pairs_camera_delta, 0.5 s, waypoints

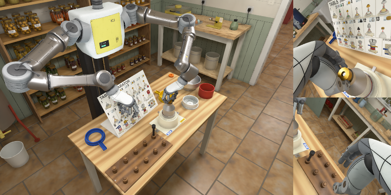R -96 82 1001, 2 78 63, 95 19 -26, 48, tips 13 19 134, 25 83 135, 7 83 135, -11 43 71. L 149 18 1221, 1 78 63, 95 -20 22, 27, tips 15 -29 134, 26 -73 136, 7 -72 135, -11 -44 70. Base. Camera 971, -1 -78 -63

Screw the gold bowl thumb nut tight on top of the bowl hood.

R: position x=-2 y=+0 z=-2 rotation rx=+0.0 ry=+0.0 rz=-0.1 grip=+1 thumb thumb_x=+0 thumb_y=-1 thumb_z=+0 middle middle_x=+0 middle_y=+1 middle_z=+0 ring ring_x=+0 ring_y=+1 ring_z=-1 | L: position x=-2 y=+0 z=+0 rotation rx=+0.9 ry=+48.7 rz=+39.3 grip=-16 thumb thumb_x=+1 thumb_y=-13 thumb_z=-3 index index_x=-1 index_y=+10 index_z=-3 middle middle_x=+0 middle_y=+7 middle_z=-3 ring ring_x=+0 ring_y=-1 ring_z=-6 | base forward=+0 left=+0 turn_left=+0.0
